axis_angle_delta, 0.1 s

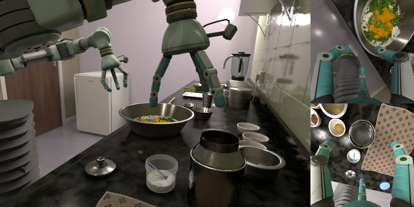R 582 -523 258, 18 -10 -98, -85 -52 -10, 142, tips 0 -82 146, 71 41 147, -71 41 147. L 581 66 181, 24 -24 -94, 66 -66 34, 66, tips 0 41 147, 36 -21 147, -36 -20 146. Camera 329 -873 341, 42 87 -24, 90 -43 4

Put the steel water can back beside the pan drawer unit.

done
